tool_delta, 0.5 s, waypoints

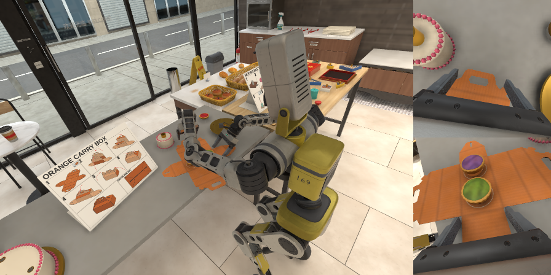R -9 765 881, -64 71 -30, -42 0 91, 99. L -195 734 1020, -19 90 40, 91 0 42, 103. Base. Camera 781, -6 60 80, 99 10 0

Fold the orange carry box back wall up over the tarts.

R497487494496500496496 L489500523500500499500 B500500500
